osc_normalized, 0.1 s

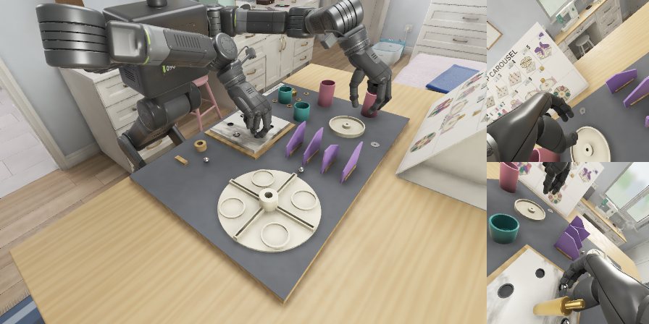R 467 -30 932, 0 0 -100, 100 0 0, 8, tips 15 34 124, 24 57 126, 6 57 125, -10 43 56, -22 41 51. L 671 162 990, 0 1 -100, -100 0 0, 26, tips 15 -26 124, 24 -67 125, 7 -67 125, -10 -40 66, -21 -39 59. Base. Camera 841 -497 1341, -51 55 -66, 76 65 -5

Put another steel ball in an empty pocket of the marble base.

[0.000, 0.000, 0.000, 0.000, 0.000, 0.000, 1.00, 0.000, 0.000, 0.000, 0.000, 0.000, 0.000, 0.000, 0.000, 0.000, 0.000, 0.000, 0.000, 0.000, 0.000, 0.000, -0.002, 0.000, 0.001, 0.000, 0.000, 0.000, 0.46, 0.000, 0.000, 0.000, 0.000, 0.000, 0.000, 0.000, 0.000, 0.000, 0.000, 0.000, 0.000, 0.000, 0.000, 0.000, 0.000, 0.000, 0.000]
